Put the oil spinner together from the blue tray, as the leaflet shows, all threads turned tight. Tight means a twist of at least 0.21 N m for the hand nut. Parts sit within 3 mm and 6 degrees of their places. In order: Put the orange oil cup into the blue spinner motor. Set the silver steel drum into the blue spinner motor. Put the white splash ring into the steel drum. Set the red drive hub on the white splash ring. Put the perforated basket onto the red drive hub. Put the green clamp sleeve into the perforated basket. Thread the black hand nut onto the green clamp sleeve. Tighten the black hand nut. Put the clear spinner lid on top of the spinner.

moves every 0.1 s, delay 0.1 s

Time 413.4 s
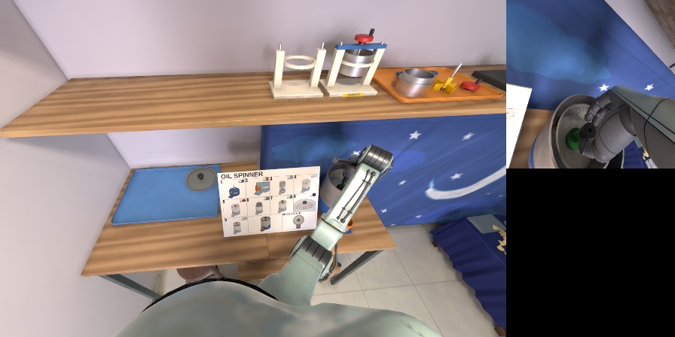C547 R600654380501600499540500592037t519528648i531584650m509584649r487548579e541639295 E470547

R501500500500459502500
R500500500500460502500
R500500500500463501500
R500499499500467501500
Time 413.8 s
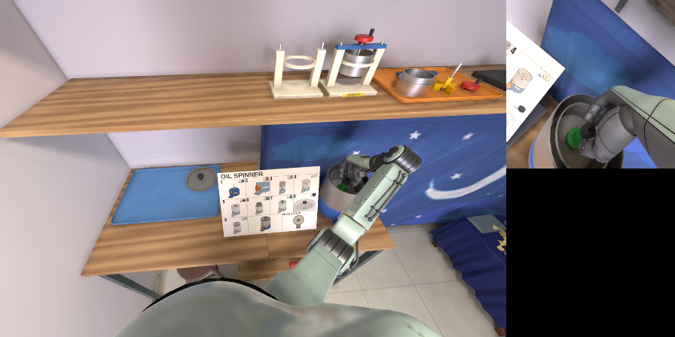C547 R600654380501600500479501598037t519528648i531584650m509584649r487548579e552629297 E470547

R500499499500470501500
R500499500500475501500
R500500500500480500500
R500500500500482500500
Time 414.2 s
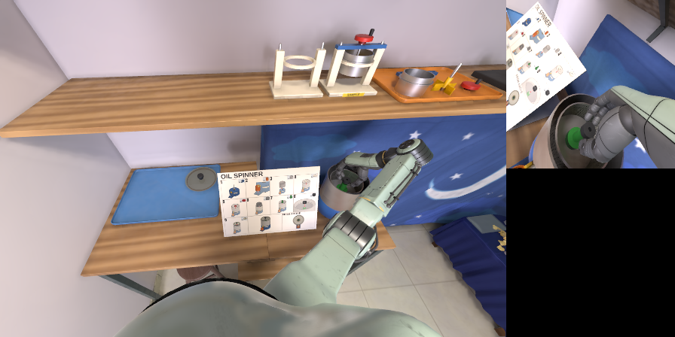C547 R600654379500600500437500578037t519528648i531584650m509584649r487548579e560614303 E470547

R500499500499482500500
R500498500500486500500
R499499500500494500500
hold
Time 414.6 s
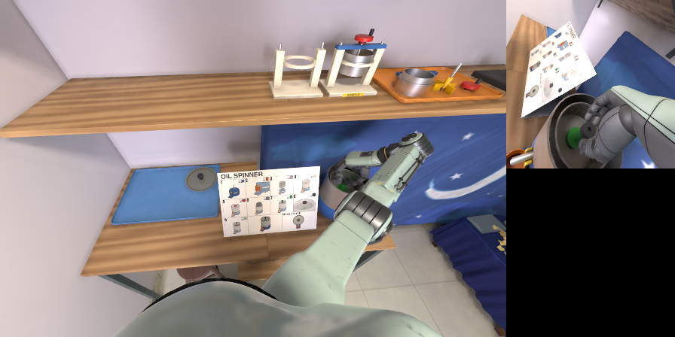C547 R600654379500600500420500559037t519528648i531584650m509584649r487548579e564601308 E470547

hold
hold
Rt500503500i500496500m500497500
R500500500500501500500t500506500i500494500m500494500
Rt500509500m500496500
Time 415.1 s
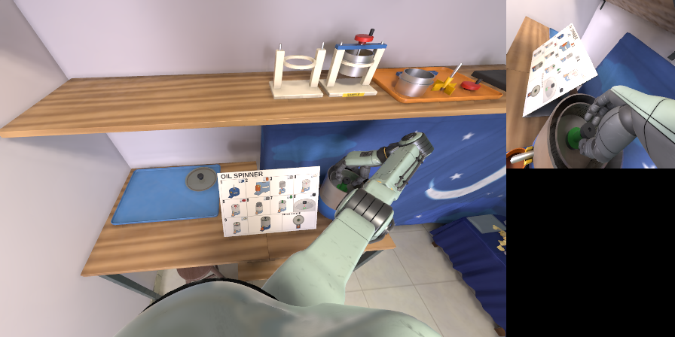C547 R600654379500600500419500559037t519528648i531584650m509584649r487548579e564600308 E470547

R500500499500502500500t500503500i500494500m500496500
R500500500500503500500t500498500m500496500
R499500500500504500500i500499500m500496500
R500500500500511500500t501507499i499497499m499499500
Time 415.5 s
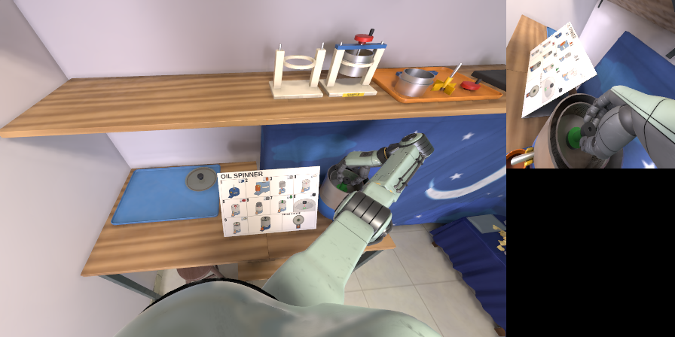C547 R600654379500600500421500561027t519532649i531577650m509578650r487548579e564602308 E470547

R500500500500518500500t502519495i498491497m499494497r500500497
R500500499500523500500t502524493i498489496m499492496r500500496
R499500500501526500500t503523493i498488496m500491496
R499499500501528500500t504524493i498487496m500490496r500500497
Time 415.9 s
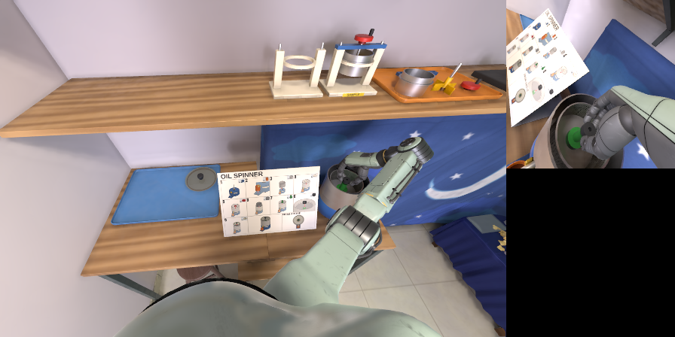C547 R600654379500600499438501579022t518535648i531576650m508576649r487548577e560615303 E470547

R500499500500532500500m500491496r500500497
R500500500500536500500t504523493r500500497
R499500500500538499500t503522493i498488496r500501497
R499500501500540499500t503520494m500492497r500501497
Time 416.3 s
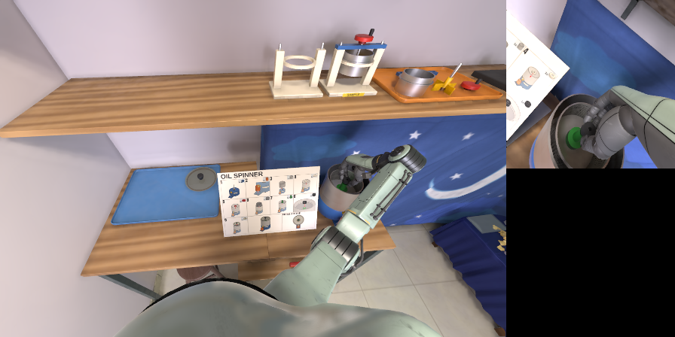C547 R600654379500600500476500597022t519535648i531576650m508576649r487549574e552630297 E470547

R499500501500541500500t503519494i498489496m500493497r500501497
R499499501500541500500t504519495i498490497r500501497
R500500501499540499500
R500499501499540499500
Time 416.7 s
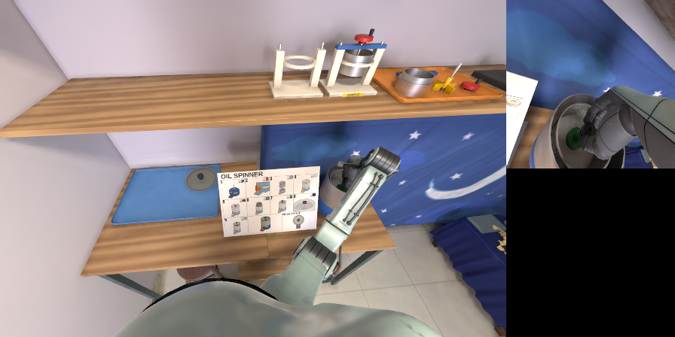C547 R600654379499600500544500590022t518535648i531576650m508577649r487550569e540640295 E470547

R500499501500541499500r500502499
R500500501500541499500
R500500501499541500500t504519495
R500499501499541500500m499493498
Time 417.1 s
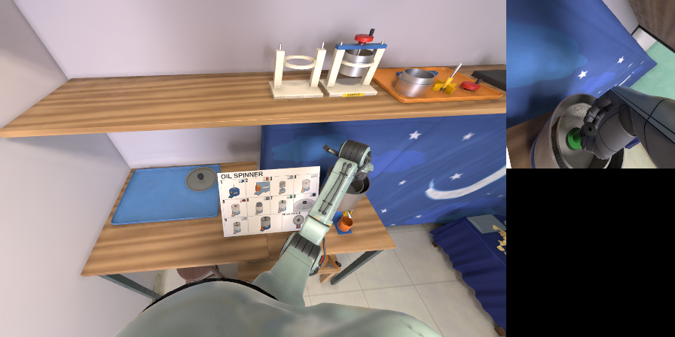C547 R600654379500600501588500547022t518535648i531576650m508576649r487552568e533641300 E470547

R500499501499541500500
R500499501498541500500
R500499501498540500500
R500499501499537499500
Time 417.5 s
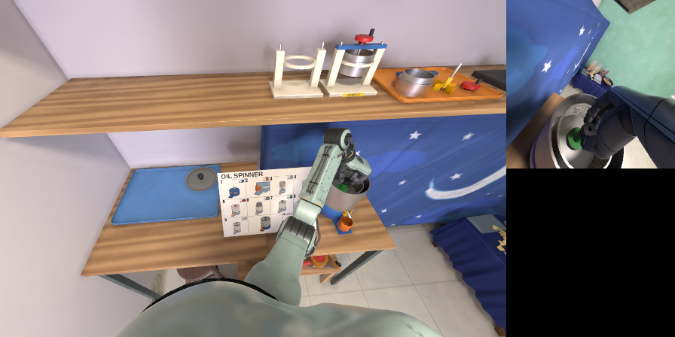C547 R600654379499600501599501486022t519535648i531576650m507576649r487552568e531633311 E470547

R500499500499534500500t504517495m500494497
R500499500499527500500
R500499500499514500500
hold
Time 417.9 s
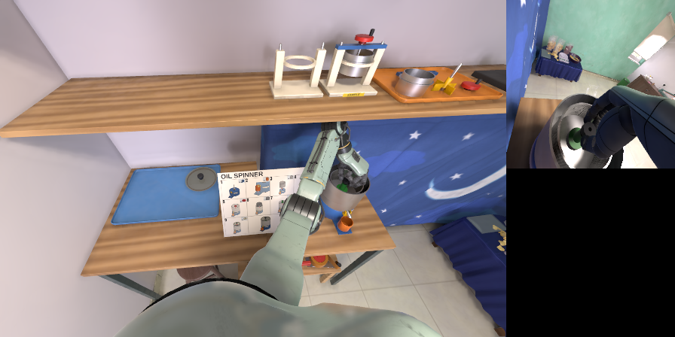C547 R600654380500600501582500443022t518535648i531576650m507576649r487552568e533619321 E470547

hold
Rt503516496i499491498m500494498
R500499500499499501500t501507498i500496499m500498499
R500500500500497500500t500499500i500500499m500501500
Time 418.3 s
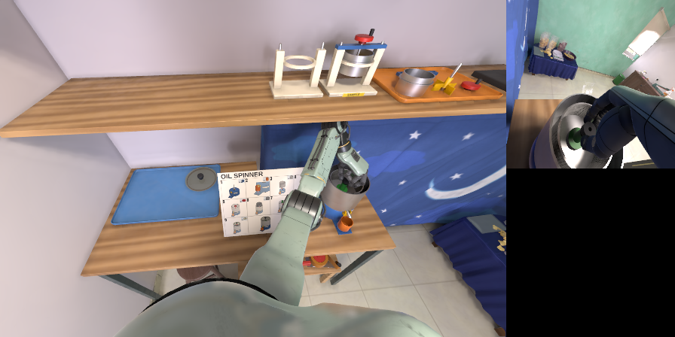C547 R600654380501600500578500438022t518535648i531576650m507577649r487552568e534618321 E470547

R500500500500494500500i500501500
R500499500500484500500t500499500m500501500
R500500500500473500500i499501500m500501500
R499501499500466500500t500498500i499502500m500502500
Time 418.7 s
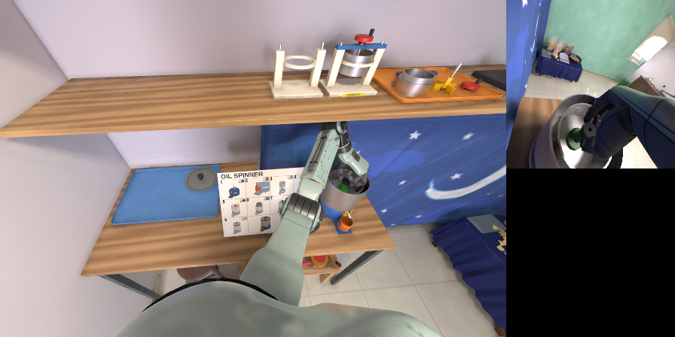C547 R600654380500600500586500448026t519533648i531578650m507578649r487552568e533622319 E470547

R499500499500462500500t500495500i500505500m500506500r500499502
R500500499500460500500i500505500r500497507
R500500499500460500500t501497500m501503500r500497508
R500501500500460500500r500498508
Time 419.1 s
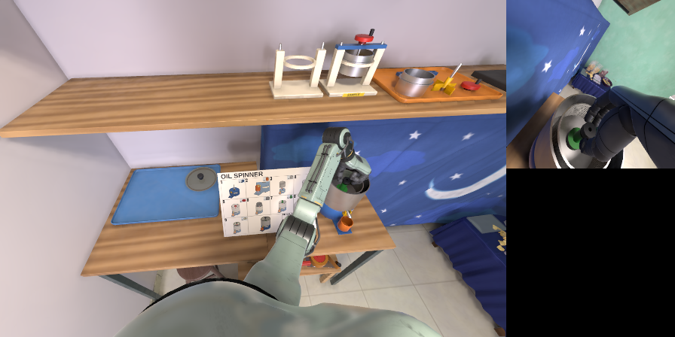C547 R600654380500600500600500494033t519529648i530581650m507582649r487551569e531635308 E470547

R501501500500459501500r500499505
R501500499500459501500r500500503
R500500499501460501500r500500502
R500500500501460501500m500500501
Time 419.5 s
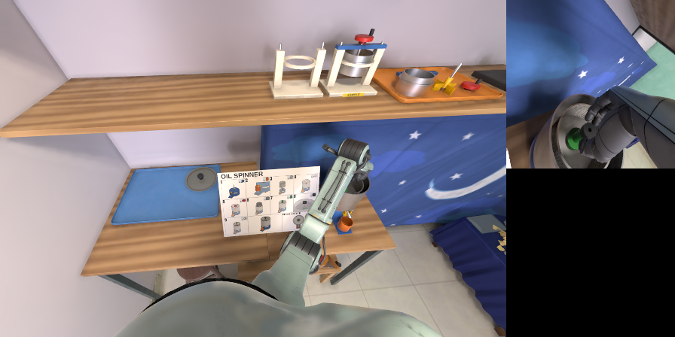C547 R600654379501600499580500561037t519528648i530584650m508584649r487548578e534641299 E470547

R500500500501459501500
R501500500500459501500
R501501499500459502500
R501500499500459502500
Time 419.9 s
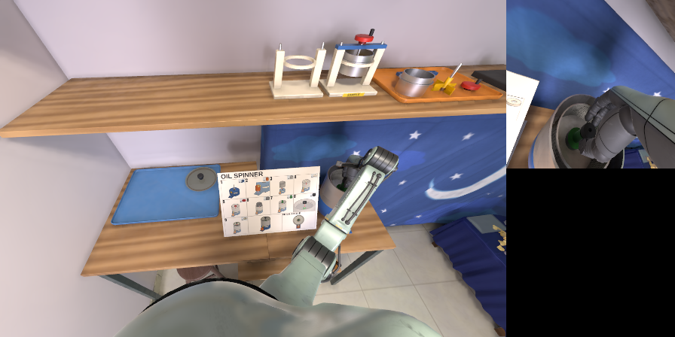C547 R600654380501600499529500596037t519528648i530584650m508584650r487549579e543638295 E470547

R501500499500459501500
R500499500500462501500
R500499500500466501500
R500499500500469501500
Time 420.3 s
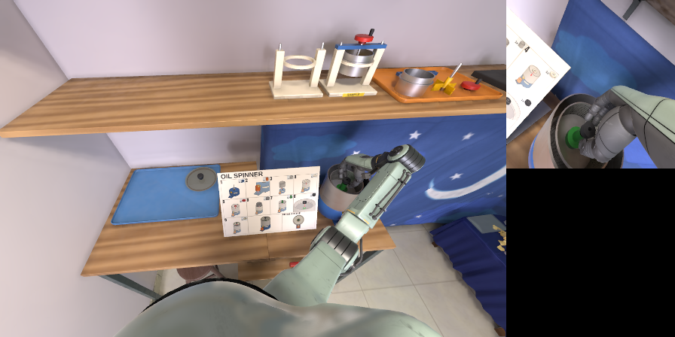C547 R600654379501600500468501595037t519528648i530584650m508584650r487549579e554626298 E470547

R500500500500473501500
R500500500500478501500
R500499500500481500500
R500499500500482500500
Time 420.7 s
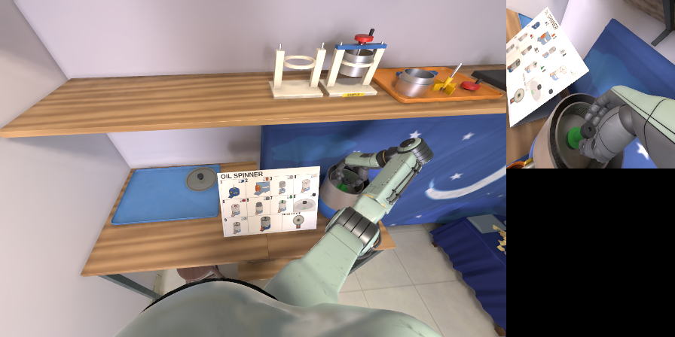C547 R600654380500600500432500574037t519528648i530584650m508584650r487549579e561611304 E470547

R499499499499487500500
R499499500500494500500
hold
hold
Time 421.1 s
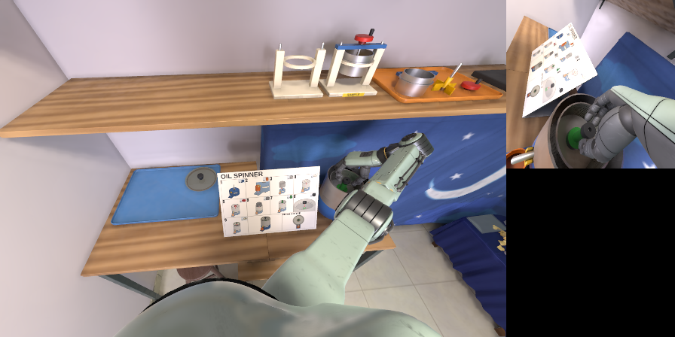C547 R600654379500600500420500560037t519528648i530584650m508584650r487549579e564601308 E470547

Rm500499500
R500500499500501500500t500503500i500496500m500495500
Rt500507500i500495500m500494500
R500500500500501500500t500509500i500495500m500494500
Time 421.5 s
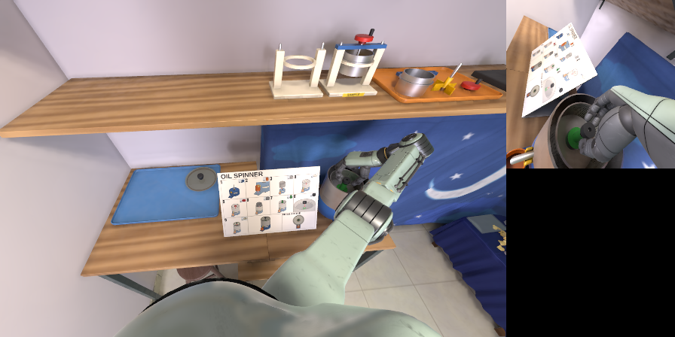C547 R600654379500600500420500560033t520529648i530582650m508581650r487549579e564601308 E470547

R500500500500502500500t500504500i500495500m500495500
R499500500500503500500t500499500i500499500m500499499
R499500500500505500500t501510497i500495498m499494497r500500498
R500500500500511500500t502522493i499491497m499490495r500500496
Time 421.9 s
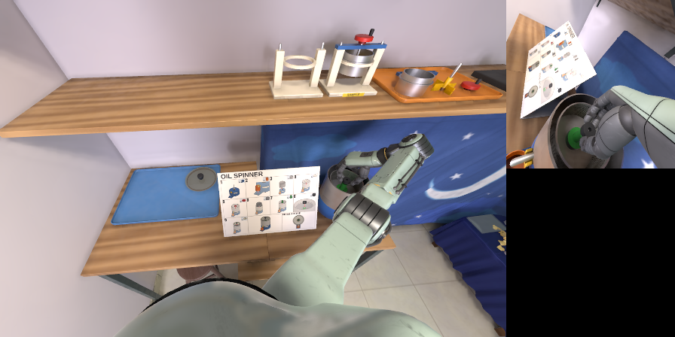C547 R600654379500600500422500563026t519532649i530578650m508577650r487549579e563603307 E470547

R500500500500518500500t503527491i499489496m499488495
R499499500500523500500t503526491i498489496r500500496
R499499500500526500500t503526491i498488496m500488495r500500497
R499499500500528500500r500500497
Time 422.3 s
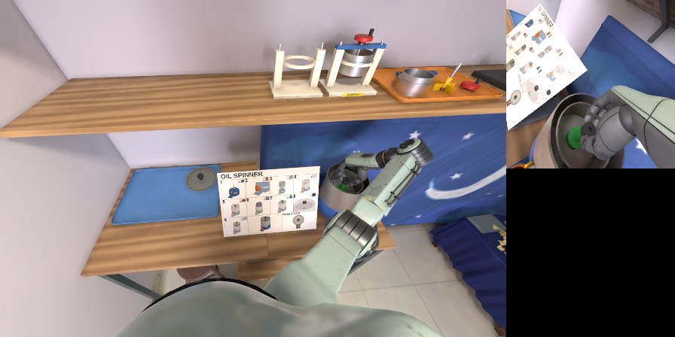C547 R600654379500600500443500582022t519535648i531576649m508576649r487549575e559615303 E470547

R499499500500531500500t503525492i498488497m500488496r500501497
R499499500500536499500
R499499500500539499500t503524493i498489497m499489496r500501497
R499500500500540500500t503522493i499490497r500501497
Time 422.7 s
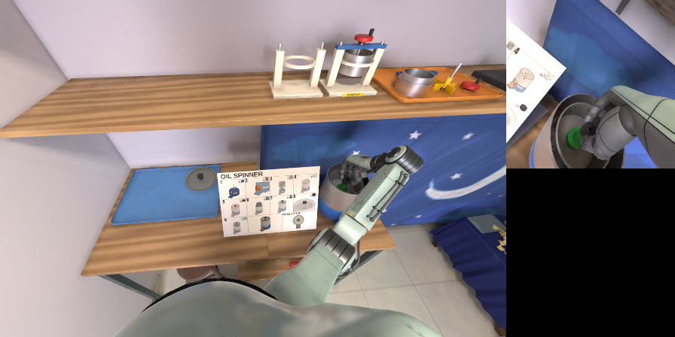C547 R600654379500600500491500600022t519535648i531576650m508576650r487550571e551630297 E470547

R499500501500540500500t503520494i499491497m499490496
R499500501499540499500t503519495m500491497r500501498
R499500501499541499500t503518495i498492498r500501499
R500500501499541499500m500492497
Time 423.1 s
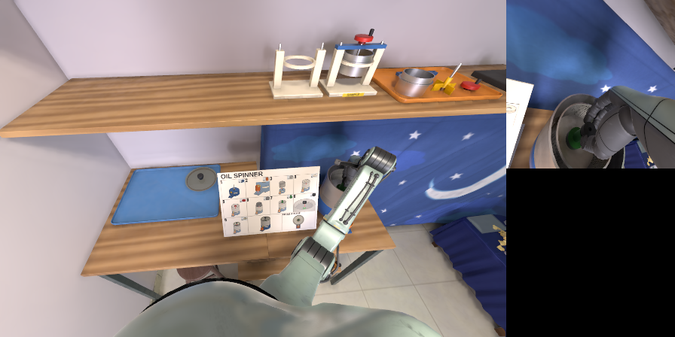C547 R600654379499600500551500586022t519535648i531576649m508576650r487551568e540640295 E470547

R500500501499541499500t503518495i499493498
R499500501499541499500t503517495
R500500501499541499500
R500500501499540500500
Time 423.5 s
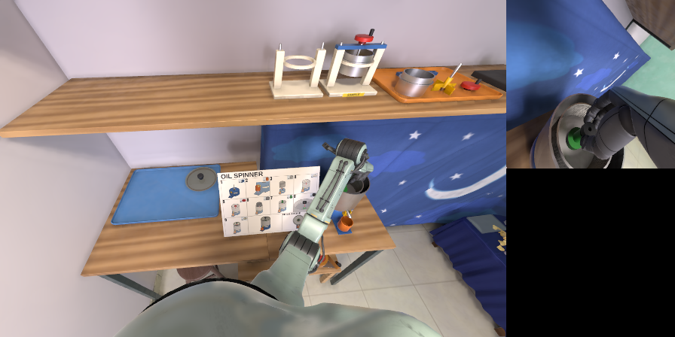C547 R600654379500600500592500540022t519535648i531577650m508576650r487551568e533641300 E470547

R500499501499541500500
R500499501499541499500
R500499501498540499500
R500499501498537500500
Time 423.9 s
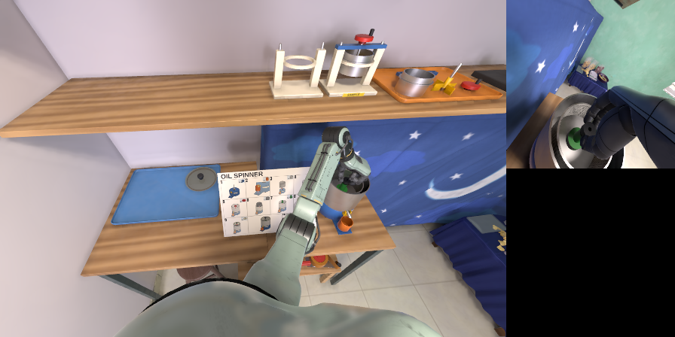C547 R600654379500600501598500479022t519535648i531576649m508576650r487551568e531633310 E470547

R500499501499534500500
R500499500499527500500
R500499500499514500500
hold
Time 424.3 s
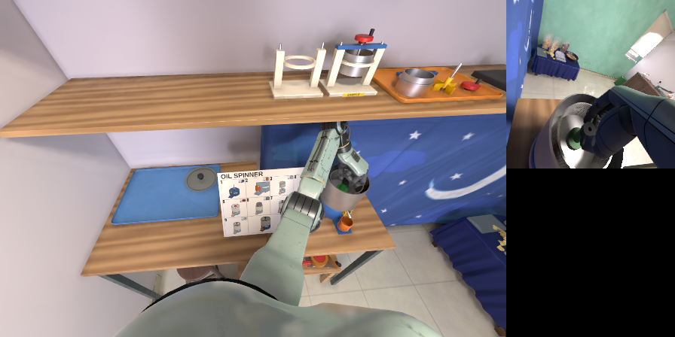C547 R600654379500600500579500438022t519535648i531576649m508576650r487551568e533619321 E470547

hold
Rt502515496m500493498
R500499500500498500500t501506498i499497499m500497499
R500499500500497500500t500499500i500501500m500500499
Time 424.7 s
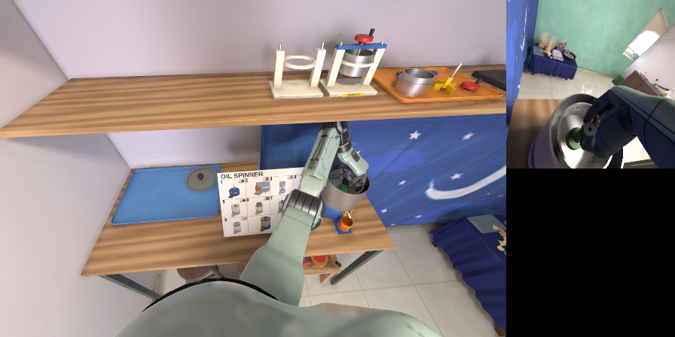C547 R600654379500600500578500438023t519535648i531576650m508576650r487551568e534618321 E470547

R500500500500495500500m500501500
R500500500500484500500i500501500
R500500500500473501500t500499500i500501500m500501500
R499500500500467501500t500498500i500502500m500502500
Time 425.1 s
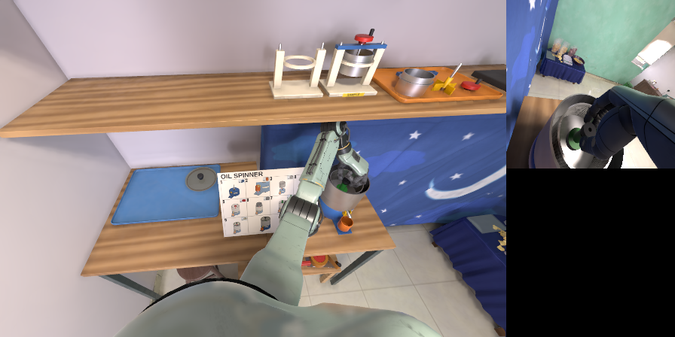C547 R600654379500600500588500453026t520533648i531578650m508578650r487551568e532622319 E470547

R500500500500463500500t500495500i500505500m500507500r500499502
R500500500500460500500m500507500r500499506
R500501499500460500500t500498500m500505500r500499506
R500500499501460500500m500501500r500499507
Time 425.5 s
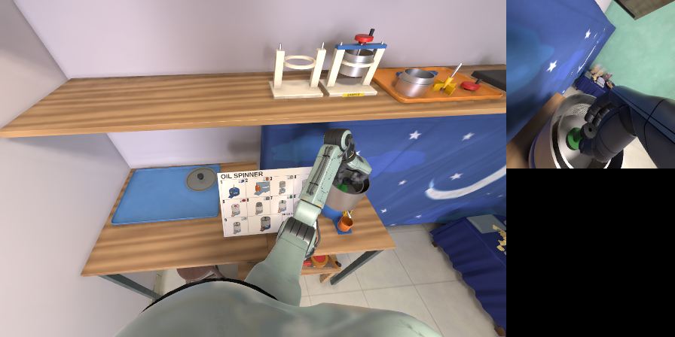C547 R600654380500600499600500509037t520528648i531583650m508585650r487550572e531635309 E470547

R500500499501460500500i500501500r500499506
R500500499501460501500r500499505
R500501499500460501500r500499503
R501500500500459501500
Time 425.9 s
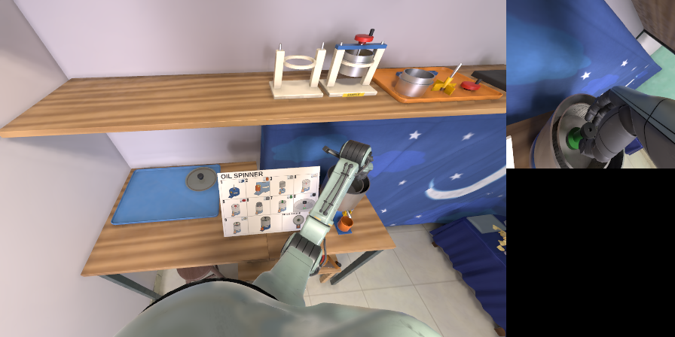C547 R599654379501600499576500565037t520528648i531584650m508585650r487549579e534641299 E470547

R501501500500460501500
R501500500501460501500
R500501499500460502500
R501500499500460502500
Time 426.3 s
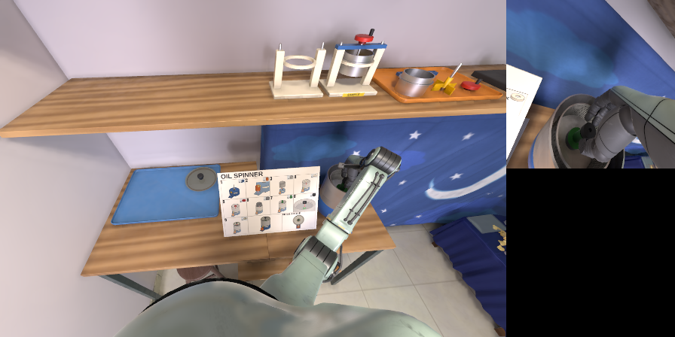C547 R600654380501600499523500597037t520528648i531584650m508585650r487548580e542639295 E470547

R501500500500459501500
R500500500500461501500
R500499500500465502500
R500499500500468501500
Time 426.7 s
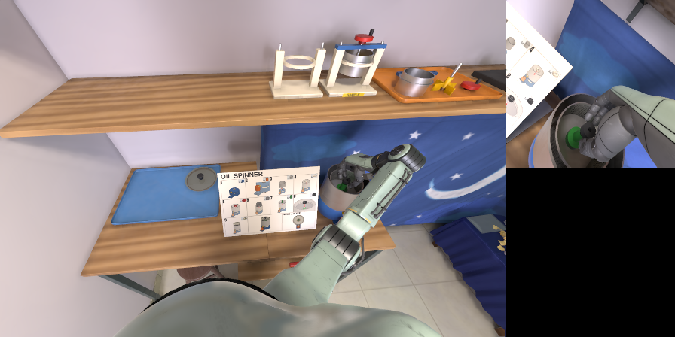C547 R600655379501600500464501593037t520528648i531584650m508585650r487548580e553627298 E470547

R500499499500473500500
R500499499500478501500
R500499500500480501500
R500500500500482500500
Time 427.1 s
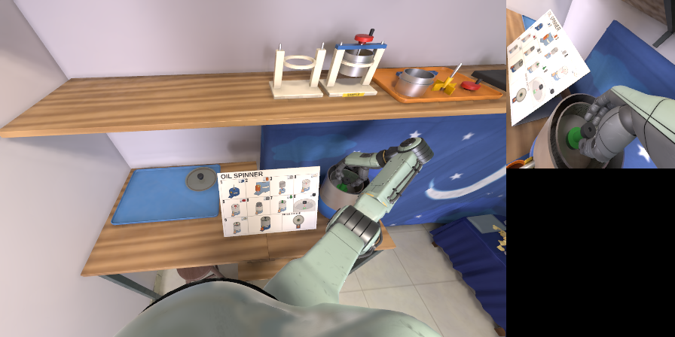C547 R600654379500600500431500572037t520528648i531584650m508585650r487548580e561612304 E470547

R500500500500489500500
hold
hold
Rt500501500i500499500m500498500
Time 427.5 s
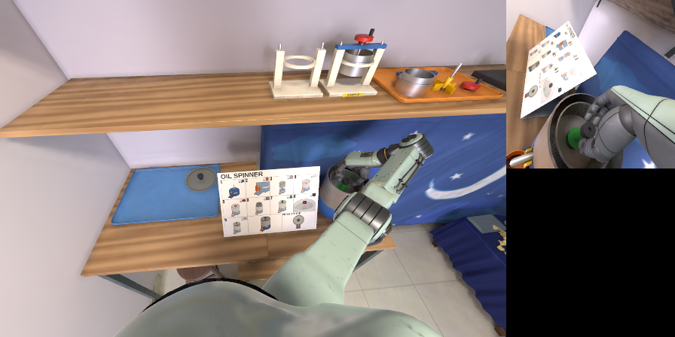C547 R600654379500600500421500562037t520528648i531584650m508585650r487548580e564602307 E470547

R499500500500501500500t500504500i500495500m500495500
R499500500500502500500i500492500
Rt500504500i500496500m500495500
R500500499500502500500t500503500i500495500m500495500
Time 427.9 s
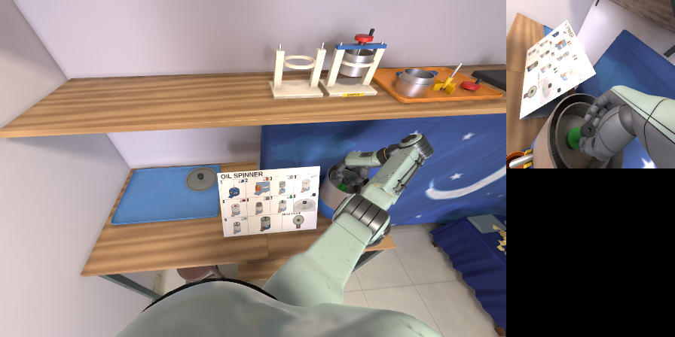C547 R600654379500600500422500563029t520531648i531578650m508580650r487548580e563604307 E470547

R500500500500505500500t500499500i500499500m500498500
R500500500500512500500t501510498i499495499m500496498r500500499
R500500500500519500500t502522494i498490497m500492496r500500496
R500500499500525500500t503526492i498488496m500490495
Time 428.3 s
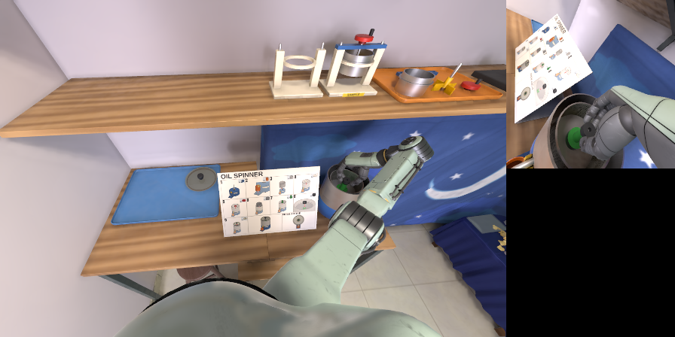C547 R600654379500600500429500570026t519532648i531577650m508577650r487548579e562609305 E470547

R499500500500528500500t502521494i498490497m500492497r500500496
R499500500500530499500t502522493i498489496m500491496r500500497
R499500500500534499500t503524492i498488496m499490496r500500497
R499500500500538500500t503522493m499491497r500500497
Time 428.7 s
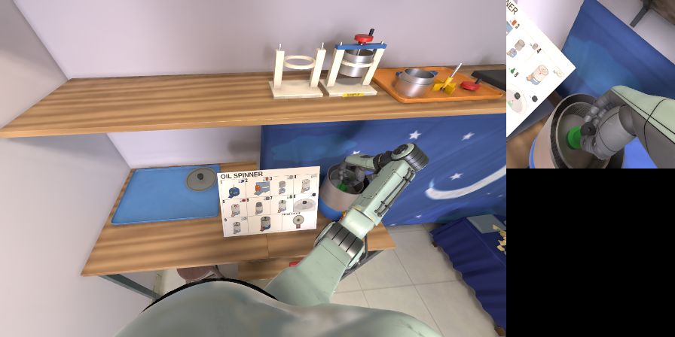C547 R600654379500600500463500593023t519535648i531576650m508576649r487548574e555625299 E470547

R499499500500540500500i498489497r500501497
R499499501500540500500
R499500501500540499500t503520494r500501497
R499500501500540499500t503519494i499489497m500492497
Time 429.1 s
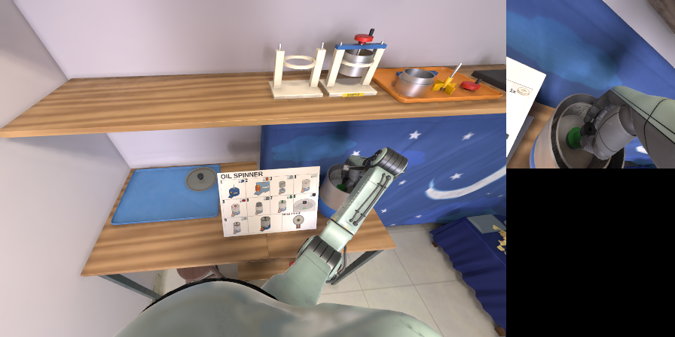C547 R600654379499600500530500595022t519535648i530577650m507576649r487549571e544637295 E470547

R499499501499540500500t502519494r500501498
R500500501499540500500t502518495i499490497m500493497r500502499
R500500501499540499500
R499499501499540499500r499501499
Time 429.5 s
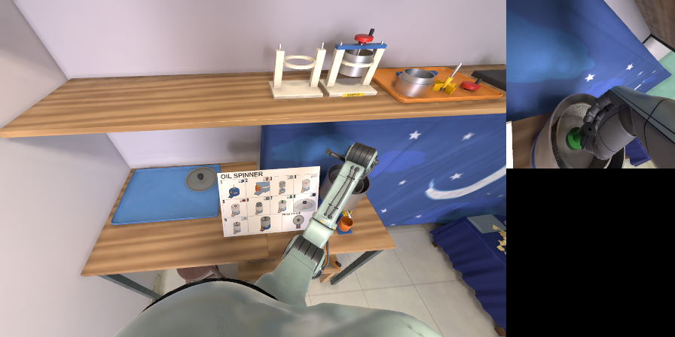C547 R600654379499600501580500561022t519535648i531576650m507576649r487551568e535641297 E470547

R499499501499541499500
R500500501499542500500
R500499501498542500500
R500499501498541500500
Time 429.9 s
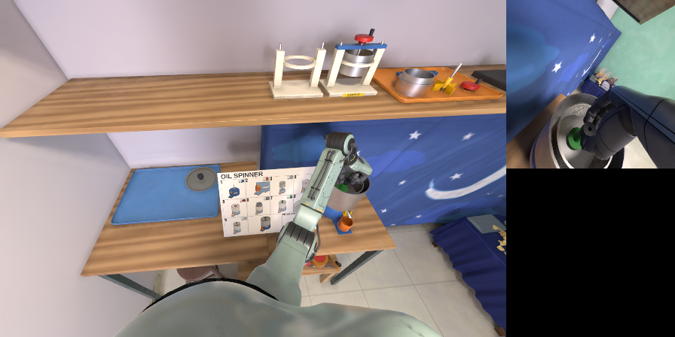C547 R600655379500600501600500502022t519535648i531576650m507576649r486551567e531637306 E470547

R500499501499538500500
R500499501499534500500
R500499500499531500500
R500499500499521500500
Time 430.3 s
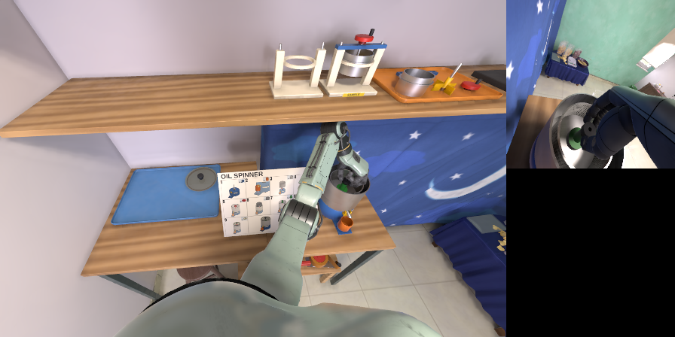C547 R600655380500600501585500448022t519535648i531576650m507576649r486551567e532624317 E470547

hold
hold
Rt503516496i498492498m500494498
Rt501507498i499497499m500498499
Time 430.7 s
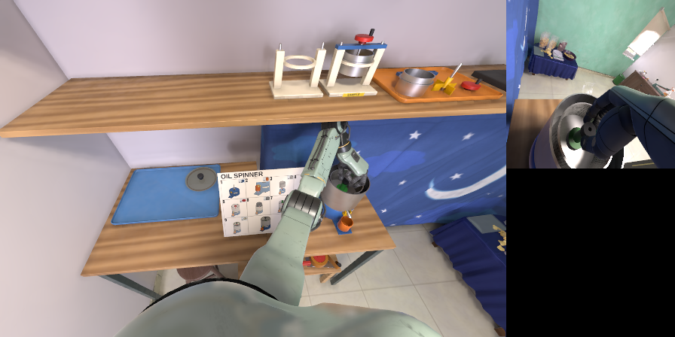C547 R600654380500600500578500438022t519535648i531576650m507576649r486551567e534618321 E470547

R500499500500498500500t499500500i501500500m500501500
R500500500500494500500t500499500i501500500
R500500500500483500500i500501500m500501500
R500500500500473500500t500499500m500501500
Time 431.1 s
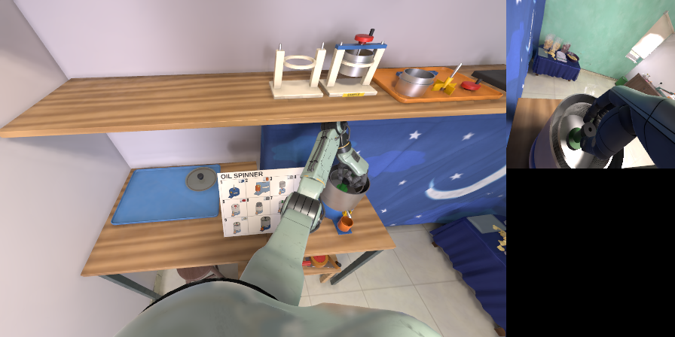C547 R600654380500600500583500444026t518533648i532577650m507578649r486551567e533619320 E470547

R499500499500467500500t500498500i500503500m500502500
R499500499500463500500t500495500i500506500m500505500r500499502
R500500499500461500500m501506500r500499506
R500500499500460500500t501498500i499504500m501504500
